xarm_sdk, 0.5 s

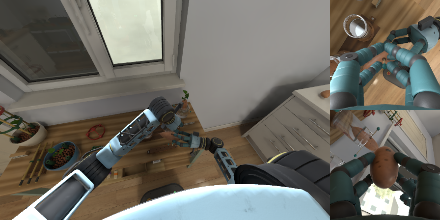R 371 -152 181, 48 88 1, -63 34 70, 27, tips 19 -22 130, 19 21 130, -19 20 130, -19 -20 131. L 390 -147 277, 18 -33 -93, -85 -53 2, 0, tips 19 6 130, 19 -8 130, -19 -12 131, -19 10 131. Base. Camera 126 -22 766, 60 -17 -78, -27 -96 0
right.set_servo_cartesian([371.3, -151.7, 181.4, 88.9, 45.5, 150.4])
right.set_gripper_position(203)
right.move_thumb(18.9, -22.1, 130.5)
right.move_index(18.6, 20.8, 130.5)
right.move_middle(-18.6, 19.9, 130.3)
right.move_ring(-18.6, -20.3, 130.5)
left.set_servo_cartesian([390.0, -147.2, 276.5, 178.5, -22.1, -57.4])
left.set_gripper_position(0)
left.move_thumb(18.5, 5.6, 130.2)
left.move_index(18.6, -7.7, 130.4)
left.move_middle(-18.6, -11.7, 131.4)
left.move_ring(-18.6, 10.5, 131.3)
base.move(0.0, 0.0, 0.0)

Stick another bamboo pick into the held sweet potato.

right.set_servo_cartesian([371.3, -151.8, 181.7, 88.9, 45.5, 150.4])
right.set_gripper_position(87)
right.move_thumb(17.9, -3.0, 124.2)
right.move_index(21.6, -7.2, 116.5)
right.move_middle(-15.6, -6.1, 118.3)
right.move_ring(-15.6, 6.7, 117.6)
left.set_servo_cartesian([390.2, -147.1, 275.5, 178.5, -22.2, -57.4])
left.set_gripper_position(113)
left.move_thumb(18.5, 15.2, 131.3)
left.move_index(18.6, -15.2, 131.2)
left.move_middle(-18.6, -15.4, 131.2)
left.move_ring(-18.6, 15.6, 131.3)
